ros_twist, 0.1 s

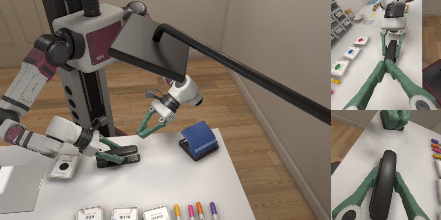R 425 -273 800, 50 53 -68, 76 -65 5, 32. L 470 -199 871, -27 -77 -57, -95 32 1, 0. Camera 900 -634 1477, -47 61 -64, 79 61 1

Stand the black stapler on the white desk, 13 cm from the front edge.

right_twist: {linear: {x: -0.002, y: 0.000, z: -0.003}, angular: {x: 0.00, y: 0.00, z: 0.00}}
right_gripper: {position: 0.053}
left_twist: {linear: {x: 0.000, y: 0.000, z: 0.000}, angular: {x: 0.00, y: 0.00, z: 0.00}}
left_gripper: {position: 0.000}
